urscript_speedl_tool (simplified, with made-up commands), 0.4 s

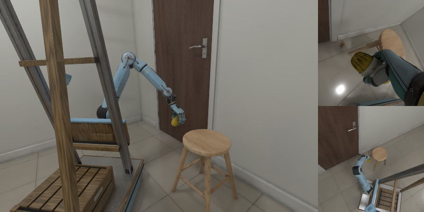R 121 486 1112, -16 99 -1, 86 14 -49, 53, tips 15 13 124, 21 81 125, 4 81 125, -13 81 122, -28 79 109. Camera 960, -2 30 95, 100 5 0

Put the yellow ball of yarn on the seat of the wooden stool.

speedl(in_tool([-0.127, 0.180, -0.092, -0.08, 0.05, 0.04]), a=5)
rq_move(153)
set_thumb([-0.001, -0.006, 0.000])
set_index([-0.002, 0.003, 0.001])
set_middle([0.000, 0.003, 0.001])
set_ring([0.000, 0.000, 0.000])
set_little([0.000, 0.000, 0.000])
